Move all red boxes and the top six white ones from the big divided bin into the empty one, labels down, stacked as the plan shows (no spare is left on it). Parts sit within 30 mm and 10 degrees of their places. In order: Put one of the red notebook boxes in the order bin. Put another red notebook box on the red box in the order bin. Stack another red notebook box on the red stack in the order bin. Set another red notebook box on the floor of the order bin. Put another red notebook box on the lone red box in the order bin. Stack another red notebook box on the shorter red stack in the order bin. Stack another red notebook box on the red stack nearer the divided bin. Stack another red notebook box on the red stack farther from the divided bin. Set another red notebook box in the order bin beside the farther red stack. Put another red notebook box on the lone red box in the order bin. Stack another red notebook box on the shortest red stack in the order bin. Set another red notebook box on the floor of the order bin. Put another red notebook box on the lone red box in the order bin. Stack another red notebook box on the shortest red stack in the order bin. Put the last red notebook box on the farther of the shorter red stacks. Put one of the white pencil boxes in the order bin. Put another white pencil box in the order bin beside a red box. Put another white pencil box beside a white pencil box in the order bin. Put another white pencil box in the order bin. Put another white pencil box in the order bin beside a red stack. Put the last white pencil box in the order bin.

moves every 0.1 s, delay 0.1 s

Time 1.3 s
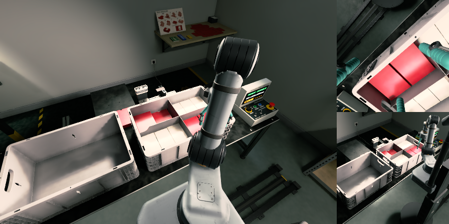C547 R558658380499600500409499459128e542548338 E475547

hold
E510500
E536502
E569503
E597505
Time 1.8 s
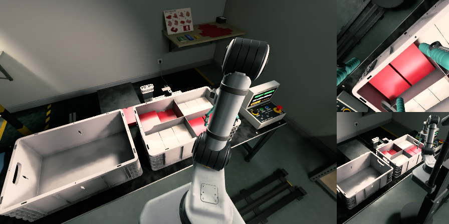C547 R570658375499600500406499466128e550548334 E480547

E609505
E600505
E572503
hold
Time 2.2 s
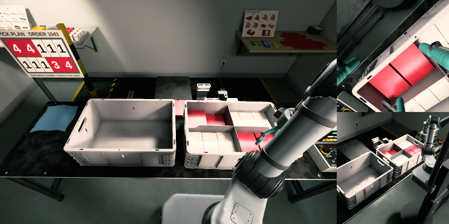C548 R625658332499600500400499509128e589547303 E505548

hold
hold
hold
hold
hold
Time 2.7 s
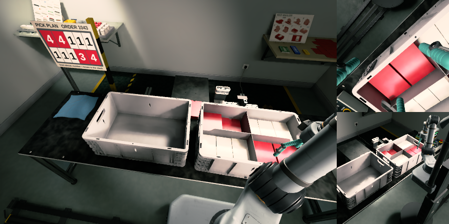C549 R634658320499600500402499518128e596547294 E510549

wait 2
R500499500e498503498
Re496506497
Re494510496
Re493512495
Re493514494
